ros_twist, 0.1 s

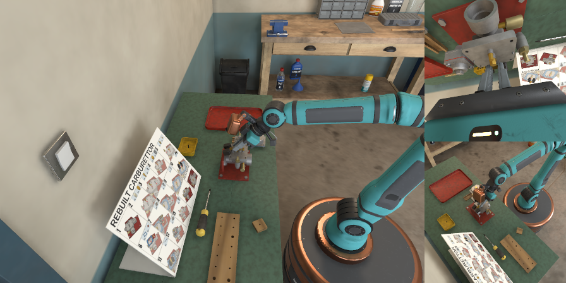R 604 79 119, 60 17 -78, -27 96 0, 13. Camera 338 846 871, 33 -67 -66, -91 -41 -4

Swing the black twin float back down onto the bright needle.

twist: {linear: {x: 0.000, y: 0.000, z: 0.000}, angular: {x: 0.00, y: 0.00, z: 0.00}}
gripper: {position: 0.013}
